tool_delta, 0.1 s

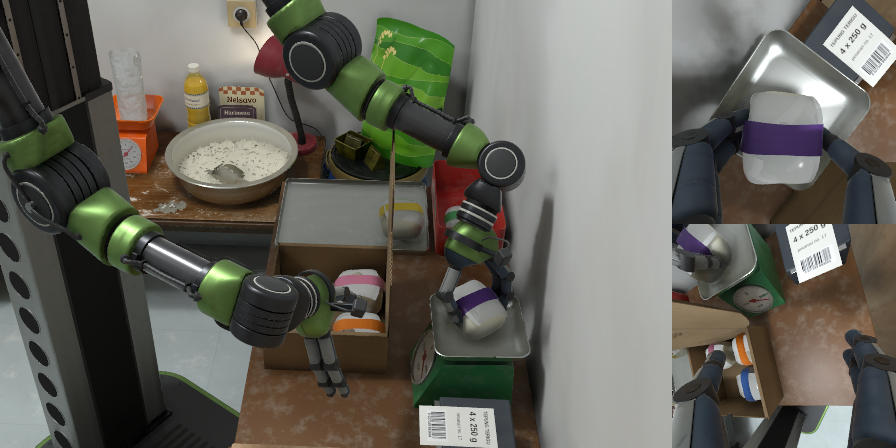R 16 911 932, 41 88 24, -20 35 -91, 126, tips 0 -75 146, 12 74 147, -12 74 147. L 229 944 1043, 14 96 -26, -87 0 -48, 60, tips 0 37 145, 12 -41 146, -12 -39 147. Base. Camera 1098, 0 60 80, 100 0 0

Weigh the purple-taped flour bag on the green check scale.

R500500500i500500500m500500500 L500500500500500500529t500522501i500483500m500481500 B500500500
